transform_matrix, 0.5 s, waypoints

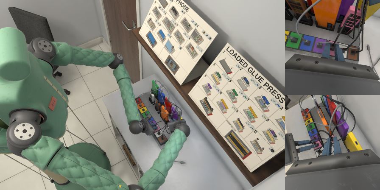R 803 14 164, -12 69 -72, 99 16 0, 8. L 689 25 80, 63 31 -71, 43 -90 0, 15. Base. Camera 578 -699 1625, 3 54 -84, 100 -9 -3
right matrix: -0.114 0.986 -0.117 0.803 0.708 0.164 0.687 0.014 0.697 -0.004 -0.717 0.164; gripper: 0.008
left matrix: 0.644 0.431 0.632 0.689 0.304 -0.903 0.305 0.025 0.702 -0.004 -0.712 0.080; gripper: 0.015
base: 0.000 0.000 0.000

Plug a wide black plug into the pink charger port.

right matrix: -0.120 0.986 -0.112 0.803 0.705 0.164 0.690 0.016 0.699 0.003 -0.715 0.161; gripper: 0.000
left matrix: 0.632 0.423 0.650 0.690 0.302 -0.906 0.297 0.023 0.714 0.008 -0.700 0.075; gripper: 0.000
